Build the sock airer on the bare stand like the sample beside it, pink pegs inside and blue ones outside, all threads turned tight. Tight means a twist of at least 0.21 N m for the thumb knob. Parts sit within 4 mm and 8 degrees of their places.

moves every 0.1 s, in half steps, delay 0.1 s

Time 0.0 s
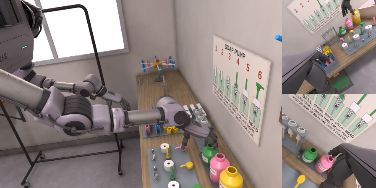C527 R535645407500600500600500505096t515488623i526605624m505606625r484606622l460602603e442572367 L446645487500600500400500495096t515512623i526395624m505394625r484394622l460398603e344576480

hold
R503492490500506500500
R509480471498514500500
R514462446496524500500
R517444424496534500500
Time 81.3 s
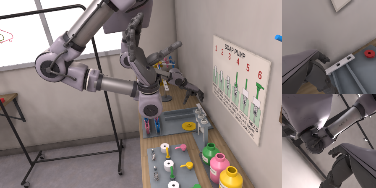C527 R506527380562425476424435507096t515488623i526605624m505606625r484606622l460602603e426543399 L561672534500600501400500494096t515512623i525399626m505394625r489460566l473462559e473578514

L500536496
L498518500498500500500
hold
hold
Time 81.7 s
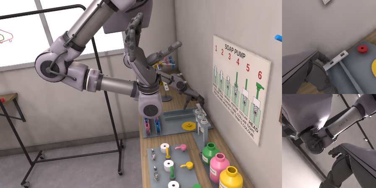C527 R506527380562425476424435506096t515488623i526605624m505606625r484606622l460602603e426543399 L560677533500600500400500496096t515512623i525399626m505394625r489460566l473462559e476579514

hold
L504508500
L508514499
L508514499
L500514500i501495498
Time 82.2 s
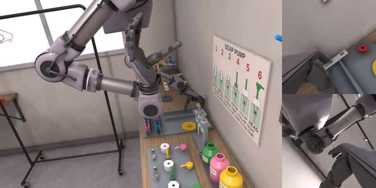C527 R506527380562425476424435506096t515488623i526605624m505606625r484606622l460602603e426543399 L562679533501600500400501496096t515512623i526398625m505394625r489460566l473462559e479579514

hold
L500502500i500496499
hold
hold
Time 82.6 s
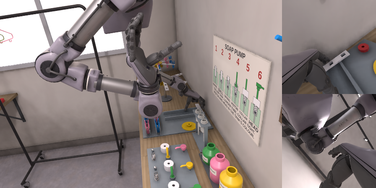C527 R506527380562425476424435507096t515488623i526605624m505606625r484606622l460602603e426543399 L562680533500600500400500496096t515512623i526396625m505394625r489460566l473462559e480579514

hold
L498502500t500495501i500504501m500502500
L496502500t500492501i499507501m500506500
L496504500t500489501i499510500m500509500
Lt500488501i499510500m500511500
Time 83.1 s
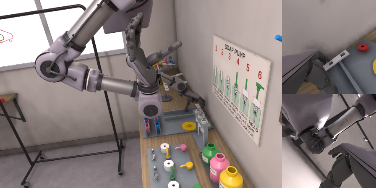C527 R506527380562425476424435507096t515488623i526605624m505606625r484606622l460602603e426543399 L561680533500600500400500496093t515507624i525400626m505398625r489460566l473462559e479579514

Li499510500m500511501
Lt500496499i499510500m500511500
Lt500499498i499511500m500511500
Lt500496499i499511500m500511500
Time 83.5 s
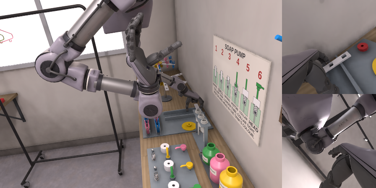C527 R506527380562425476424435507096t515488623i526605624m505606625r484606622l460602603e426543399 L561681533500600500400500496069t515496625i524413625m505412625r489460566l473462559e480579514

Lt500492500i499511500m500511500
Lt500490500i499511500m500511500
Lt500489500i499511500m500511500
Lt500489500i499511500m500511500
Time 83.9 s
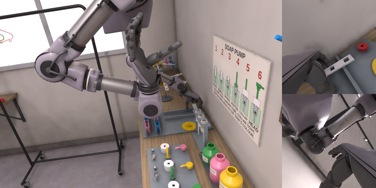C527 R506527380562425476424435507096t515488623i526605624m505606625r484606622l460602603e426543399 L561681533500600500400500496046t515487625i523427625m505425625r489460566l473462559e480579514

Lt500490500m500511500
Lt500490500i499505500m500505500
Lt500489500i500504500m500505500
Lt500497499i500503499m500503499
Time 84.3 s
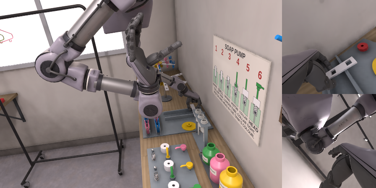C527 R506527380562425476424435507096t515488623i526605624m505606625r484606622l460602603e426543399 L561681533500600500400500496024t515475625i522437625m505436625r489460566l473462559e480579514

Lt501488497i499509498m500509497r500500498l500500499
Lt502480493i499513496m500513495r500500497l500500497
Lt502475491i499513496m500513495
Lt502476492m500510496r500500497
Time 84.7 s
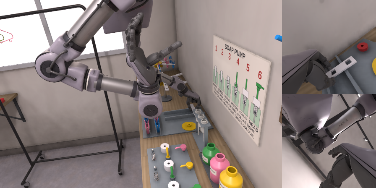C527 R506527380562425476424435507096t515488623i526605624m505606625r484606622l460602603e426543399 L561681533500600500400500496017t515472624i522440625m505440625r489460563l473462557e480579514

Lt502478493m500511496r500500497l500500498
Lt502480494m500511496l500500498
Lt502483495i499510497m500509496r500500497l500500498
Lt501485496i499508498m500508497l500499498
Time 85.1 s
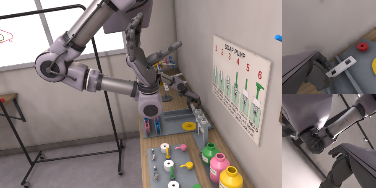C527 R506527380562425476424435507096t515488623i526605624m505606625r484606622l460602603e426543399 L561681533500600500400500496017t515472624i522440625m505440626r489460560l473462555e480579514

Lt501487496i499507498m500507497r500499497l500499498
Lt501489497m500506498l500499498
Lt501490498i500506498m500505498l500499498
Lt501491498i500505498r500499499
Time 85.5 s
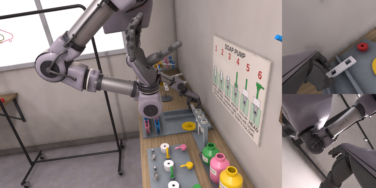C527 R506527380562425476424435507096t515488623i526605624m505606625r484606622l460602603e426543399 L561681533500600500400500496018t515473624i522440625m505440626r488459557l473461552e480579514

Ll500499499
Li500504499m500504498r500499499l500499499
Lt501489497i500505499r500499499
Lt501488497m500505498
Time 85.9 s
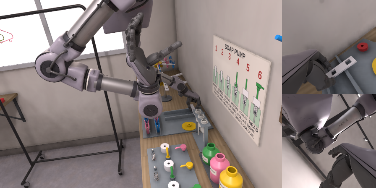C527 R506527380562425476424435507096t515488623i526605624m505606625r484606622l460602603e426543399 L561681533500600500400500496018t515473624i522440626m505440625r488458556l472460551e480579514

hold
Li500506498
Lt500490498
hold
